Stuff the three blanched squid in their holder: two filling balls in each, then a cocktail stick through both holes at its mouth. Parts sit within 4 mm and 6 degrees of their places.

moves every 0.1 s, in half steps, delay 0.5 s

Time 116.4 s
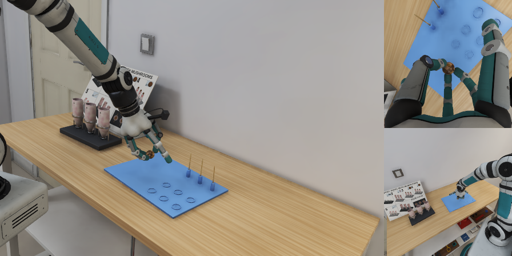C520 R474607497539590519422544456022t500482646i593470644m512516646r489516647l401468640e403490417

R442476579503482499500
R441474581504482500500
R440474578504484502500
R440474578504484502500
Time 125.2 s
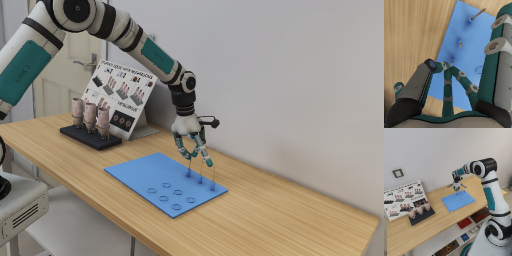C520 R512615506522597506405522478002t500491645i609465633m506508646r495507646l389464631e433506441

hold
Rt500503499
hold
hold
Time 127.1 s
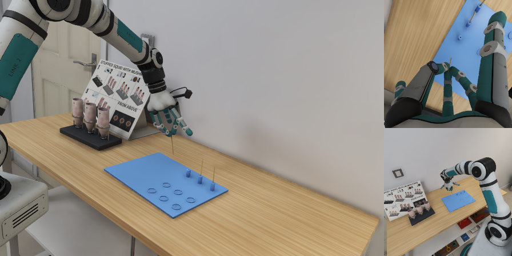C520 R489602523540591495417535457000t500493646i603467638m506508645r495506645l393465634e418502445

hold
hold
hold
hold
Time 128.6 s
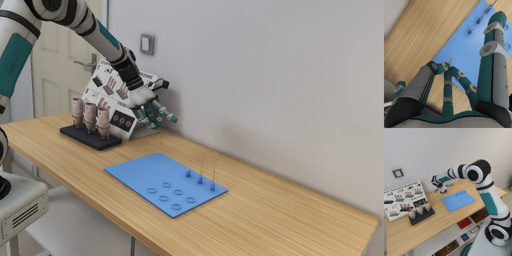C520 R479601531551586495426541447000t500493646i603467638m506508645r495506645l393465634e412503449

R502500501 B442492500
B444493500
B450494499
B459495499
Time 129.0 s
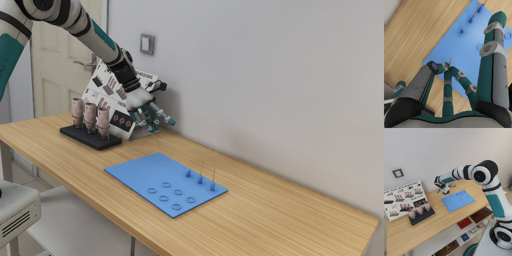C520 R477601517551586495426541447000t500493646i603467638m506508645r495506645l393465634e409502432

B472496500
B487498500
hold
hold
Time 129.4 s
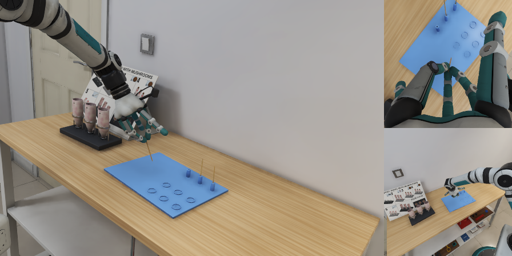C520 R473601493551586495426541447000t500493646i603467638m506508645r495506645l393465634e405503409

hold
hold
R472498518498492490500
R444500542494484480500
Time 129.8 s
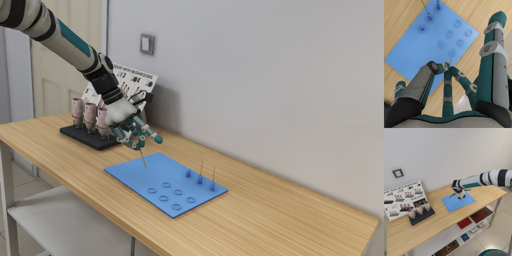C520 R471601482551586495426542448000t500493646i603467638m506508645r495506645l393465634e404503401

R428502554494478475500
R424502557495476473500
R424502557497476474500
R426502558500478473500
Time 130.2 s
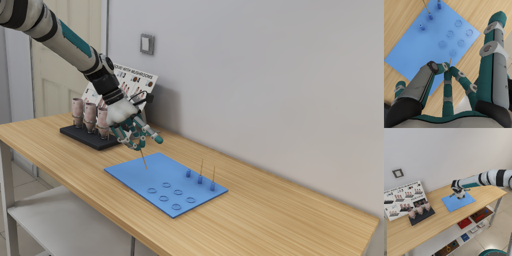C520 R469601485554584496428543446000t500493646i603467638m506508645r495506645l393465634e403503402

R427502556502476472500
R427502556506476474500
R427502556508476475500
R427502556508476475500
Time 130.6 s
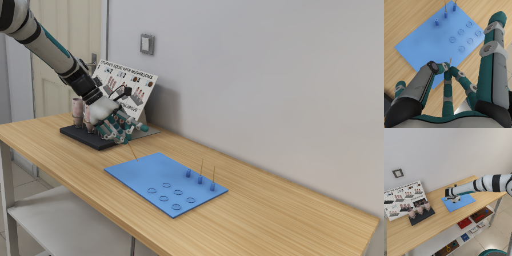C520 R455601496568574502445552434000t500493646i603467638m506508645r495506645l393465634e395506408

R427504556511474477500
R427502556513474477500
R427502556515474478500
R429502557517474479500
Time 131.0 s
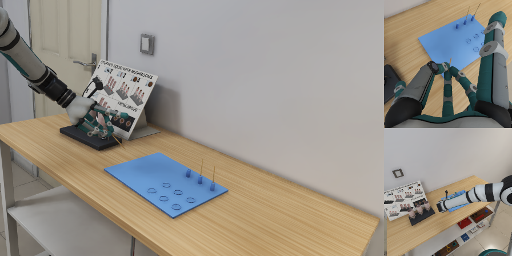C520 R439602509580558516469562428000t500493646i603467638m506508645r495506645l393465634e386510414

R429502557518474480500
R429502557519474483500
R427502556520474485500
R429502557522474486500
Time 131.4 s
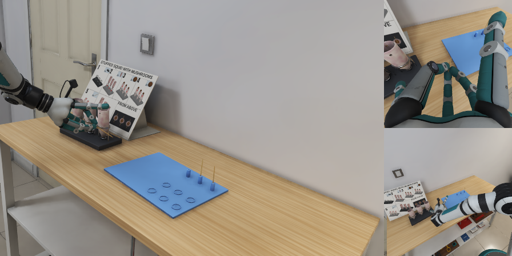C520 R420602524584539539498573431000t500493646i603467638m506508645r495506645l393465634e378515419

R429502555524474487500
R429502555523472489500
R431502556524472492500
R434502555524474492500
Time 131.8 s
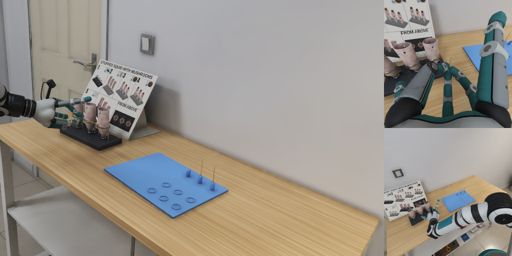C520 R403602538578521559520580444000t500493646i603467638m506508645r495506645l393465634e371523425

R442500548523476493500
R452500539520478496500
R472498522512486499500
hold
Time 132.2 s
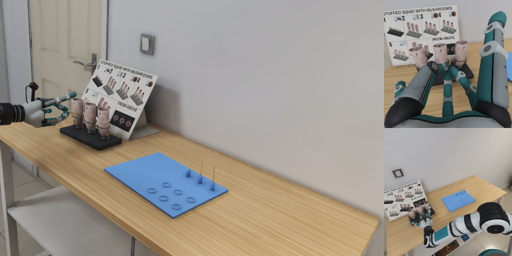C520 R387603551566504575536586464000t500493646i603467638m506508645r495506645l393465634e366533430

hold
hold
hold
hold
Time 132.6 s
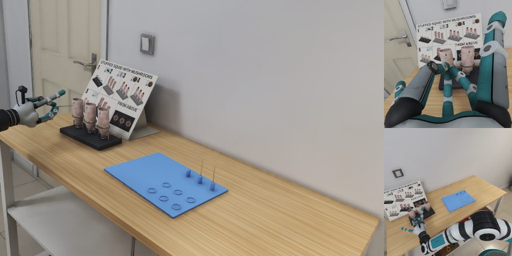C520 R376603560555491583542589481000t500493646i603467638m506508645r495506645l393465634e363541434

hold
R504496497
hold
hold
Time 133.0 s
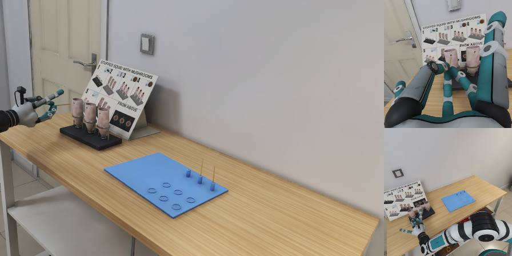C520 R376603560554491584543589482000t500493646i603467638m506508645r495506645l393465634e363541434

hold
R508500497505494498500
R513502495509488495500
R515502496507486495500
R511500496507488495500
R508500497506492496500
hold
R504496500
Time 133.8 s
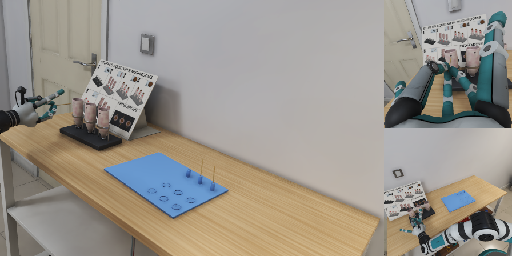C520 R377603560551488585544589485000t500493646i603467638m506508645r495506645l393465634e365541435

hold
R503498499
hold
hold
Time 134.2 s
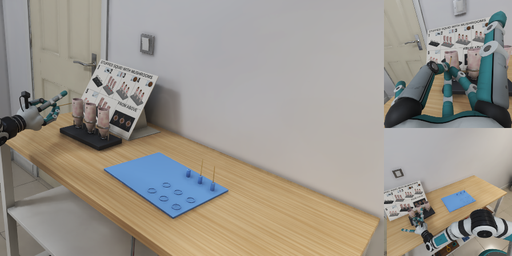C520 R378604560544483588548588493000t500493646i603467638m506508645r495506645l393465634e367541435

hold
R503498499500498500500
R504498500
R507500503
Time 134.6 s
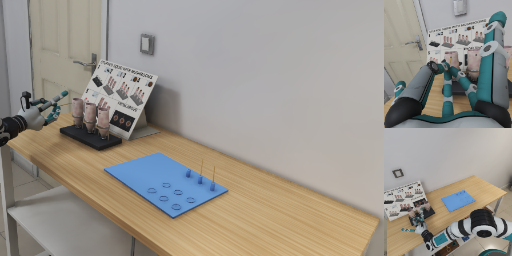C520 R379604560544483588548588493000t500493646i603467638m506508645r495506645l393465634e367541435

R507500508
R511500514
R515496520
R519496525
R520494527
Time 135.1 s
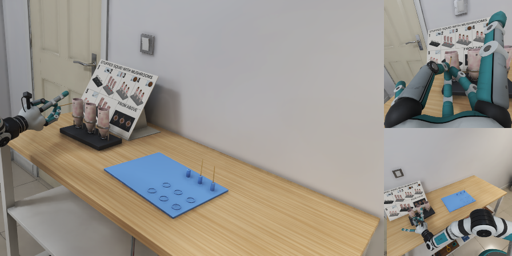C520 R379604561544483588548588493000t500493646i603467638m506508645r495506645l393465634e368542436

R515498520
R509498513
R511496514
R516496518
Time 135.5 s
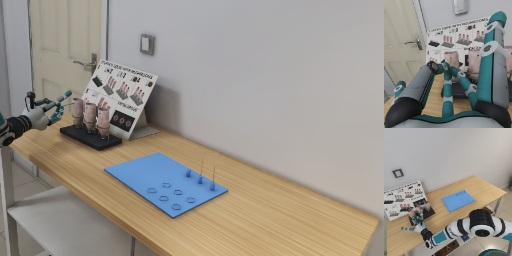C520 R381604565544483588548588493000t500493646i603467638m506508645r495506645l393465634e370545437

R517500524499502502500
R517498524499506502500
R509498513
hold
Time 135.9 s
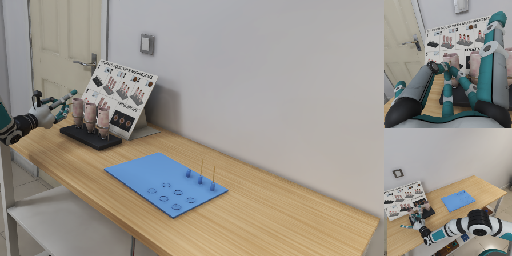C520 R385604571544483588548588493000t500493646i603467638m506508645r495506645l393465634e371548439

hold
hold
hold
hold
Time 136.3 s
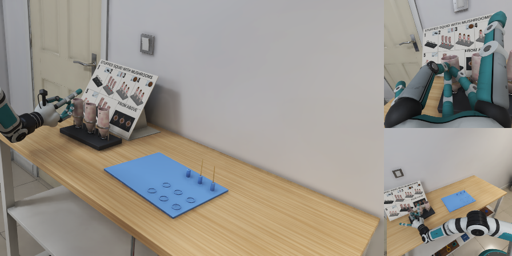C520 R388604576546484587547588491000t500493646i603467638m506508645r495506645l393465634e372552440

Rt500502499i501500500m500499499r500499499
Rt500499500m501500500r499500500
Rm502500500r498501500
Rt500499500m502501500r498501500
Rt500499500i499500501m502501500r498501500
Rt500498500i498500502m502502500r498502500
Rt500495500i503499497m502503501r498503501l498499498
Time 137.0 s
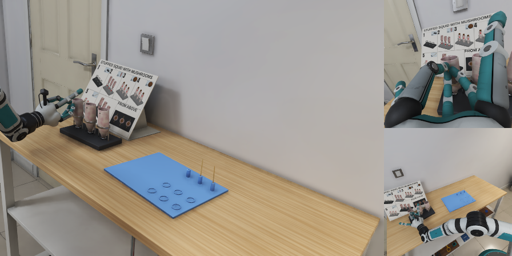C520 R388604575546484587547588491001t500492646i603467638m506508645r495506645l393465634e372552440

Ri507498494r498503501l496499497
Ri508497493m500501501r499503501l496499497
Rt500498500i507497494l497499497
Ri504498496m499500500r500502501
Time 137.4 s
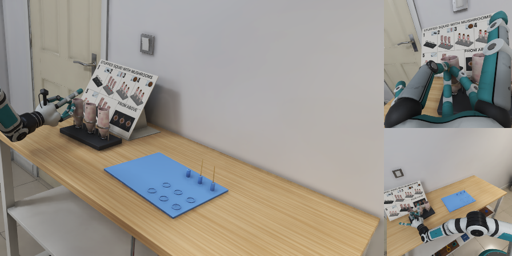C520 R388604575546484587547588491005t500491646i603467638m508509645r493507645l393465634e372552440

Ri503499497l499500499
hold
hold
R487498467t500496500m502504500r498503500
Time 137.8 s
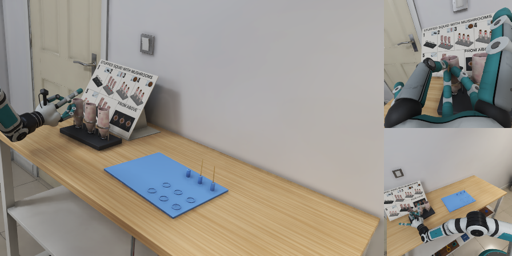C520 R388604575546484587547588491012t500486646i610464632m509511646r491510646l388464630e372552440

R481496438499504502500t500495500r498504500
R515488432495512511500
R563484437491520520500
R587482442488526525500
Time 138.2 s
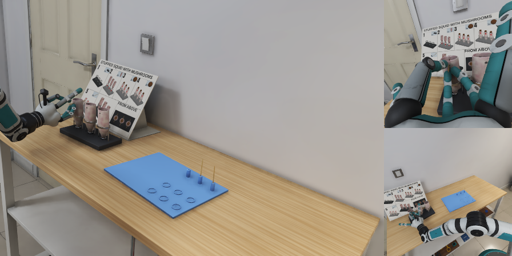C520 R387605575546484587547588491013t500486646i612463629m509511646r491512647l387463629e372552440

R591482444486526524500
R589482443486526524500
R588484440488528525500
R586484441488526525500
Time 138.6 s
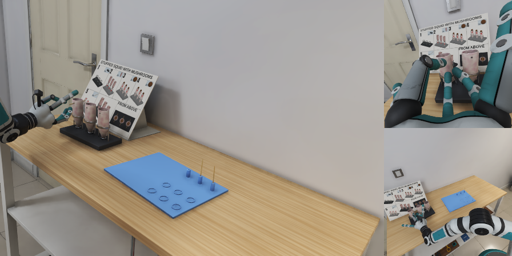C520 R394603561556493583537591482021t500481646i612463629m511515646r489515647l387464629e372540435

R584486440485524526500
R585486439486524529500
R583486438486524529500
R585490439485524526500
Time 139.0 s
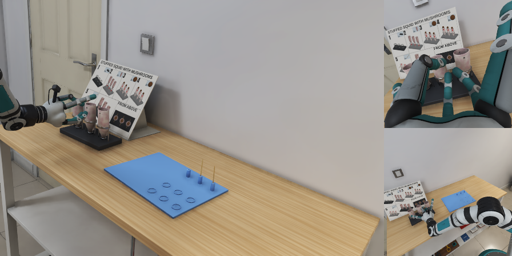C520 R411601550569510572518594470022t500481646i612463629m511515646r489515647l387464629e377527429

R586492441486524524500
R589494443486526524500
R592496446487528523500
R595498450486528520500
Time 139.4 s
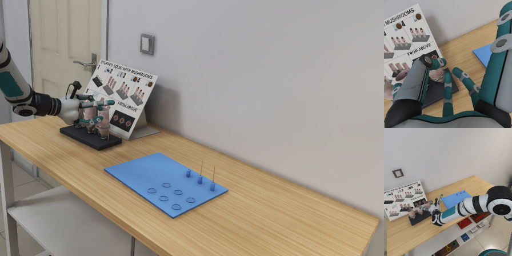C520 R430599537576532557493591459022t500481646i613463629m511515646r489515647l387464629e384516420

R595500454486528520500
R597502455487528523500
R598502456489528523500
R598502458491526524500
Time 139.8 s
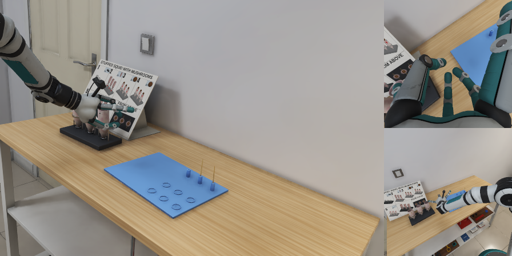C520 R452599523577552535466582453022t500481646i613463629m511515646r489515647l387464629e392511415

R598504458492524527500
R601502460495520529500
R601504460496518531500
R601504460500516533500
